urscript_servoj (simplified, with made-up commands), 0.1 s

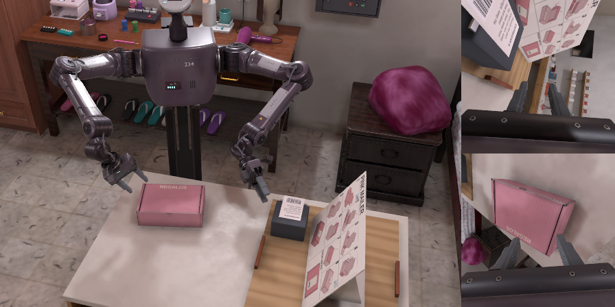R joints 118 40 -129 80 -51 51 -50, 562 -185 160, -9 52 -85, 15 -83 -53, 60. L joints 100 48 -126 105 -7 -67 34, 671 254 160, 93 28 -24, 23 7 97, 34. Torso joints 728. Base. Camera 2005 -39 1450, -77 10 -63, 12 99 1
right: servoj([2.0552, 0.7041, -2.2551, 1.3977, -0.8977, 0.8931, -0.8741])
right: rq_move(117)
left: servoj([1.7496, 0.8443, -2.1974, 1.8391, -0.1221, -1.1731, 0.5883])
left: rq_move(177)
set_torso([0.728])
set_base([0.000, 0.000, 0.0000])

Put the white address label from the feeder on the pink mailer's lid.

right: servoj([2.0523, 0.7001, -2.2558, 1.3923, -0.8966, 0.8952, -0.8745])
left: servoj([1.7466, 0.8417, -2.1958, 1.8351, -0.1228, -1.1719, 0.5891])
set_base([-0.015, -0.041, 0.1070])
